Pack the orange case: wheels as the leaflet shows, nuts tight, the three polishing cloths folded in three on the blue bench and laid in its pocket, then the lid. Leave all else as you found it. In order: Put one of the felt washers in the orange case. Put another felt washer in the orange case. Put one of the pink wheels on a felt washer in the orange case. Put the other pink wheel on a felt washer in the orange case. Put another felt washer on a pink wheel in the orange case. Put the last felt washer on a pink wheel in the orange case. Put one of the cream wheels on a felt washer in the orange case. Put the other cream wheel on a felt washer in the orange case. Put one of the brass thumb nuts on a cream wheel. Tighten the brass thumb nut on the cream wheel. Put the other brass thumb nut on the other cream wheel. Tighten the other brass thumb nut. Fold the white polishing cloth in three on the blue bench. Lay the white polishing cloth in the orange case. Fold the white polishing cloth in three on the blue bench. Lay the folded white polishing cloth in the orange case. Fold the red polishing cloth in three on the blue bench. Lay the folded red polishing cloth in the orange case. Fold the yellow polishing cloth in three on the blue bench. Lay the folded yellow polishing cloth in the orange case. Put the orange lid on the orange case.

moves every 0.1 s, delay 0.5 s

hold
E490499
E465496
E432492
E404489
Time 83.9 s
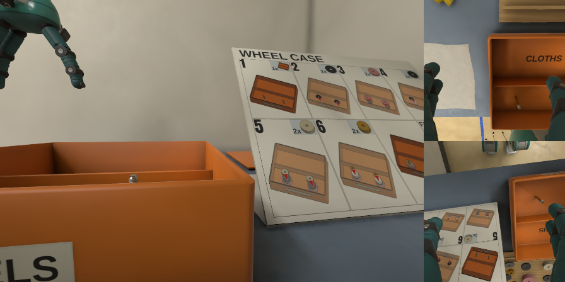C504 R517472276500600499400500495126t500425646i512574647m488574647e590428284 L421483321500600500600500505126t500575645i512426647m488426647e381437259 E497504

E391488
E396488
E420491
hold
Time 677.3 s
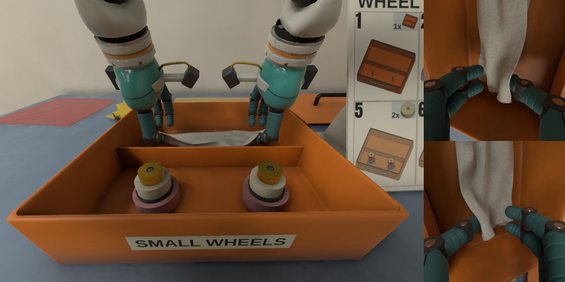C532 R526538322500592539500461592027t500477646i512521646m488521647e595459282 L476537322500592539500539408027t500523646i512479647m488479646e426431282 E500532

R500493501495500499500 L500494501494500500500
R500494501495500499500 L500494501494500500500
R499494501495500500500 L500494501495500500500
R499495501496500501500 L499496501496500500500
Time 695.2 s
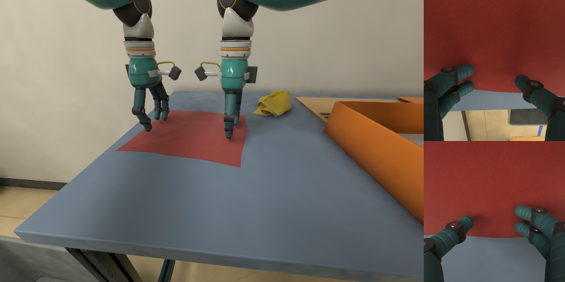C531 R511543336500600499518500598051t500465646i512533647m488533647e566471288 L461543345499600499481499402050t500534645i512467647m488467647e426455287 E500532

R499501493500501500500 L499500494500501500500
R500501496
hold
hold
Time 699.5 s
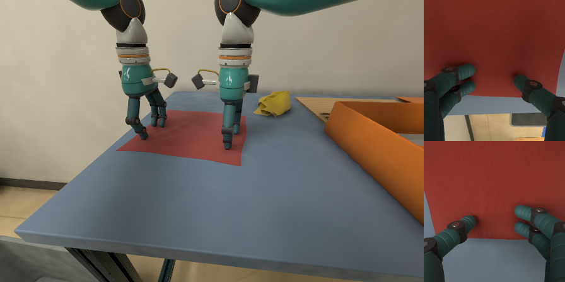C531 R510546328500600500521499598044t500470646i512531647m488530647e571472287 L461545339500600502479502402044t500531645i512470647m488470647e421452285 E500532

R500503500t500505499i500495499m500496499 Lt500496500i500504500m500503500
Ri500496500m500496500 Lt500497500i500503500m500503500
Rt500501500i500498500m500498500 L499503500t500497500i500503500m500503500
R500503500t500499501i500500501m500500501 Lt500497500
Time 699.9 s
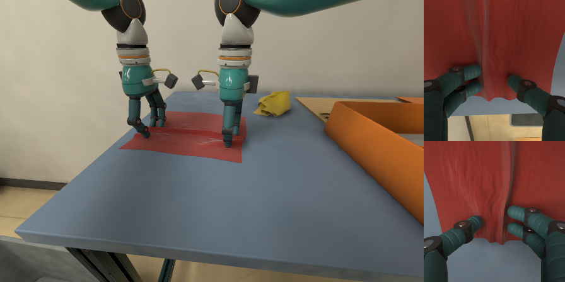C531 R510546328500600500521500598027t500478645i512523646m488523646e571473287 L461545339500600502479501402028t500523644i512478646m488478646e421452286 E500532

Lt500499500
R500504500t500498501 Lt500500501i500500501m500500501
L500504501t500502501i500499501m500499501
hold
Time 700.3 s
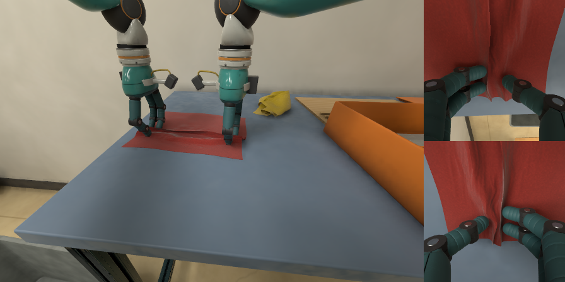C531 R510546328500600501521499598016t500485643i512517645m488517645e570473287 L461545339500600501479501402018t500518644i512483645m488483645e421452286 E500532

Ri500502501m500502501
Rt500497501 L499504500t500502501
Li500498501m500498501
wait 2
R500503500t500500501i500500501m500500501 Lt500500501i500500501m500500501
Rt500503499i500497500m500498500 L500503500t500496500i500503500m500503500
R500502500t500504499m500497500 Lt500496499
Rt500504499i500497500 L499503500t500495499i500504499m500504499
Rt500503500i500498500m500497500 L499502500t500496499i500504499m500503499
R500502499t500503500i500498500 Lm500503500
Ri500498500m500498500 Lt500498500
Rt500503500i500497500m500498500 L500502500t500498500i500502500m500502500
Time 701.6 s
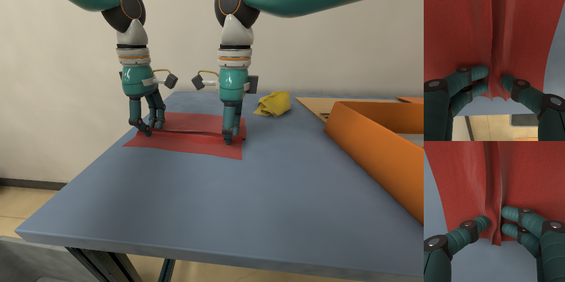C531 R510546328500600500521499598015t500485644i512516645m488516645e570473288 L461545339500600502479501402015t500517644i512485646m488485646e421452286 E500532

Rm500498500 Lm500502500
R500503500i500497500m500498500 L500503500t500498500i500502500
Rt500502500i500497500m500497500 Li500502500m500502500
Lt500498500
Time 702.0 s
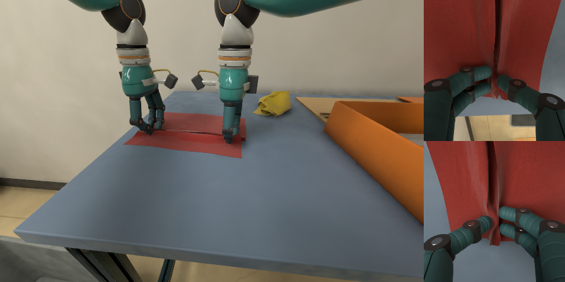C531 R510546328500600500521500598007t500489643i512513645m488513645e571473287 L461545339500600502479501402005t500511643i512489644m488489645e421452285 E500532

R500504500t500503500 L500504500i500502500
Rt500503499i500498500m500498500 Lm500502500
Ri500497500 Lt500498499
R500503500t500503499m500497499 L500503500i500502500
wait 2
R500501500t500507497i500495498m500494498 L499501500t500494498i500504499m500504499
R500498500t500508497i500493498m500493498 L500498500t500492497i500505498m500505498
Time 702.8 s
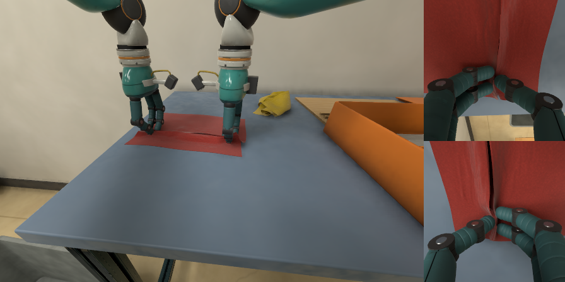C531 R510546328500600500521500598000t500492644i512509645m488509645e570473287 L461546339500600502478502402000t500509643i512492645m488492645e421453286 E500532

R500494500t500508496 L500494500m500506498
R501489500t500508496 L500489500i500506498
R501486500t500509496i500493497m500493497 L500486500499500500500
R500485500499500501500 L501485500t500493497m500505498
R501483501 L501483501499500500500i500506498
R502480503499499500500 L501481501499499500500
R502479503 L502479501m500506498
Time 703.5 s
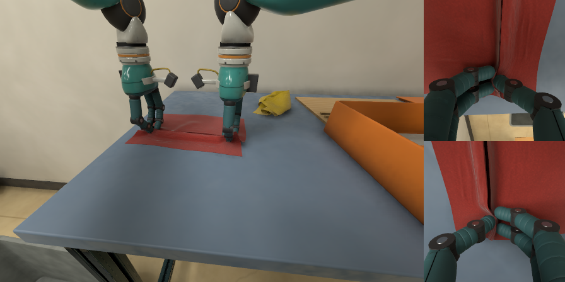C531 R509545328500600500521500598000t500493644i512508645m488509645e571472287 L461544339500600501478501402000t500507643i512493645m488493644e421451285 E500532

R502480503500499500500 L502479502
R502480504 L502479502500499500500
R502479504500499500500 L501480502i500507498
R503480503 L502480501500498500500
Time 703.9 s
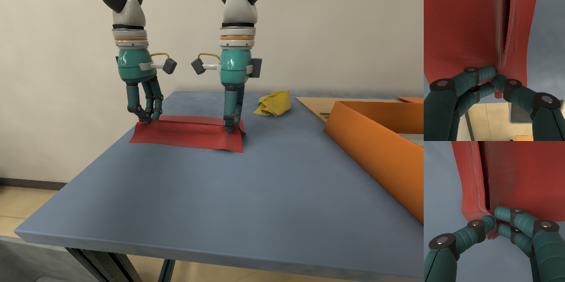C531 R510538329499600500521500598000t500493644i512508645m488509645e572469287 L461537339500600500478500402000t500507643i512493645m488494644e420448285 E500532

R504480503500498500500e501486499 L504480500e504488497
R506480503500497500500 L506480499499498500500t500492497
R508480503500496500500 L507480497499496500500m500506498
R509482503499496500500 L507482496500495500500i500507497
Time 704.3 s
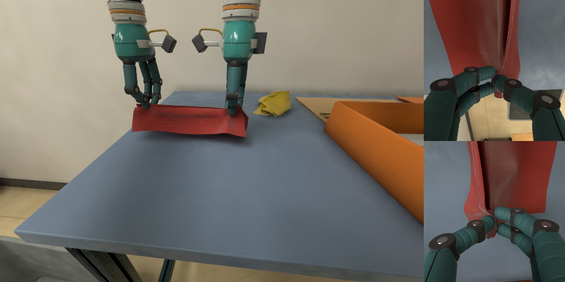C531 R511527330500600500520500598000t500493644i512508645m488509645e572463287 L462526340500600500480500402000t500507643i512493645m488494645e420443283 E500532

R508481503499496500500 L508481496500496500500
R508481503500495500500 L508481495500496500500t500491496m500507497
R509482503500495499500 L508482495500496500500
R509483503500496500500 L507483496500496500500i500508497
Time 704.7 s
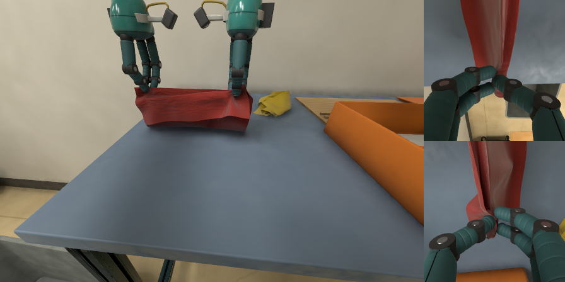C531 R513518332499600500516500599000t500493644i512508645m488509645e573458287 L464517340500600500484500401000t500507643i512493646m488494645e422438282 E500532

R507484502500497500500 L506485497500496500500
R506487502500497500500 L505488497499497500500
R505490502 L505490497499498500500
R504493501500498500500 L504493498500498500500
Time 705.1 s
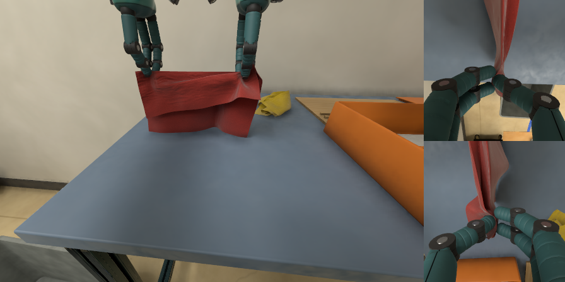C531 R516511333500600500510501599000t500493644i512508645m488509645e575455286 L467510338500600500489500401000t500507644i512493646m488494645e422434281 E500532

R502495501 L502495499
hold
R500500500 L500499500
hold
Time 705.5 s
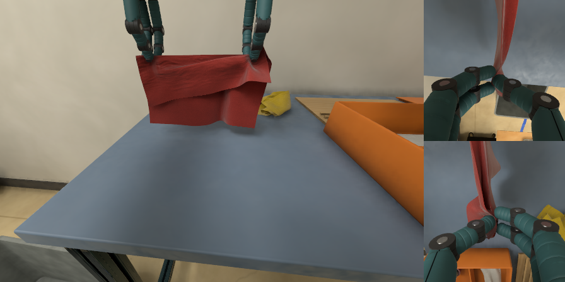C531 R520503334500600500504500600000t500493644i512508645m488509645e576451285 L470503336500600500495500400000t500507644i512493646m488494645e424430280 E500532

hold
hold
hold
hold
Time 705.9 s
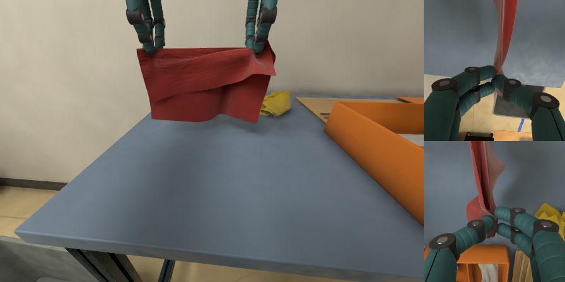C531 R521501335500600500503500600000t500493644i512508645m488509645e576450285 L471501336500600500497500400000t500507644i512493646m488494645e424430279 E500532

hold
hold
hold
hold
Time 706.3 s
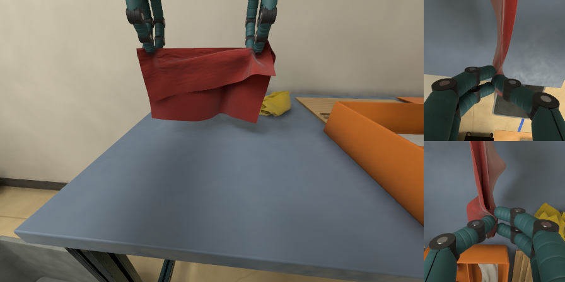C531 R521501335500600500503500600000t500493644i512508645m488509645e576450285 L471501336500600500497500400000t500507644i512493646m488494645e424429279 E500532

hold
hold
hold
hold
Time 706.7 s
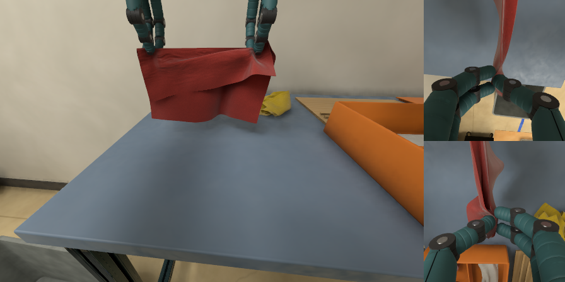C531 R521501335500600500503500600000t500493644i512508645m488509645e576451285 L471501336500600500497500400000t500507644i512493646m488494645e424429279 E500532

B496500498
B484500494
B469500490
B456500485
B447501482
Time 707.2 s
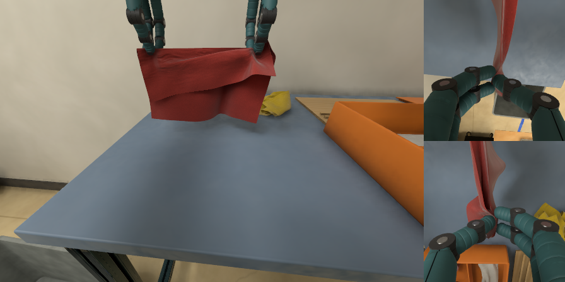C531 R521501335500600500503500600000t500493644i512508645m488509645e576451285 L471501336500600500497500400000t500507644i512493646m488494645e424430279 E500532

B443501480
B444501481
B451501483
B462500487
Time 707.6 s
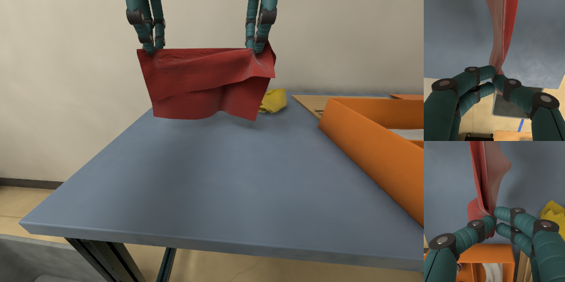C533 R520502336500600499503501600000t500493644i512508645m488509645e576451285 L471502338500600499496499400000t500507644i512493646m488494645e424430280 E500532

B476500491
B490500496
hold
hold
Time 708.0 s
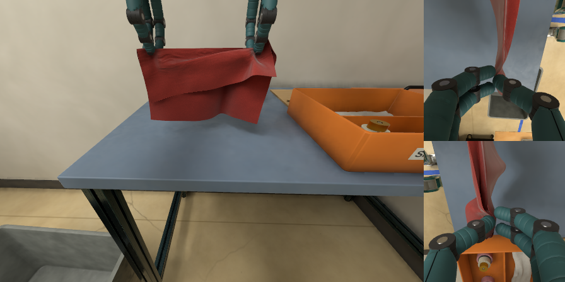C532 R523504329500600500505500600000t500493644i512508645m488509645e578453275 L474503331500600500495500400000t500507644i512493646m488494645e426432274 E500532

hold
hold
hold
hold
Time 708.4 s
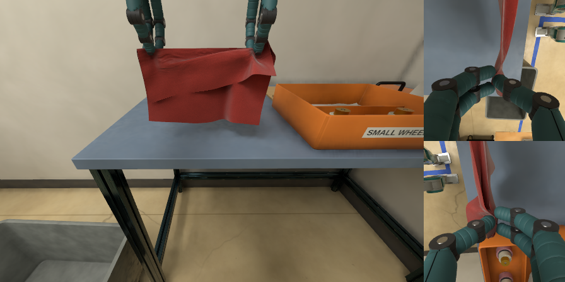C532 R522498338500600500503500600000t500493644i512508645m488509645e578448289 L473497339500600500496500400000t500507644i512493646m488494645e425427283 E500532

hold
hold
hold
hold
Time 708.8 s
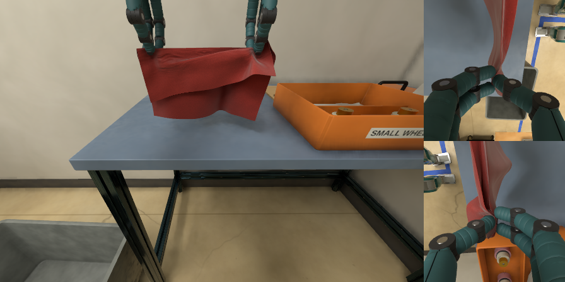C532 R522503335500600500503500600000t500493644i512508645m488509645e577452285 L472502336500600500497500400000t500507644i512493646m488494645e425431279 E500532

hold
hold
hold
hold
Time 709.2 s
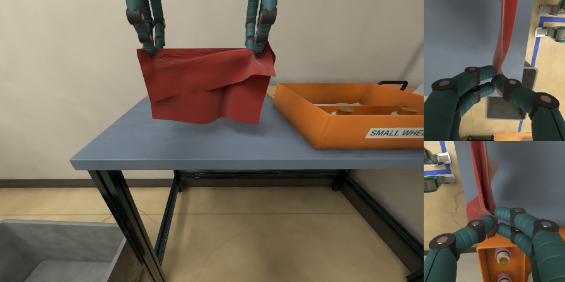C532 R522503335500600500503500600000t500493644i512508645m488509645e577453286 L472503336500600500497500400000t500507644i512493646m488494645e425432279 E500532

hold
hold
hold
hold
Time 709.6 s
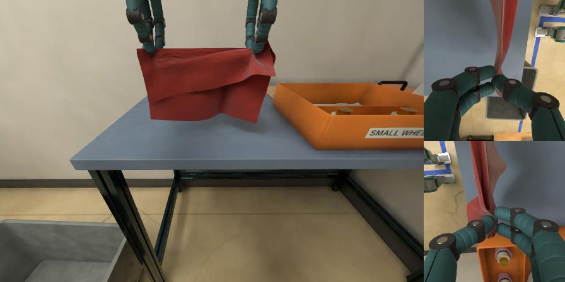C532 R522503335500600500503500600000t500493644i512508645m488509645e577453286 L472503336500600500497500400000t500507644i512493646m488494645e425432279 E500532

hold
R500500498 L500500498
R500501496 L500501496
R501501495 L501500494
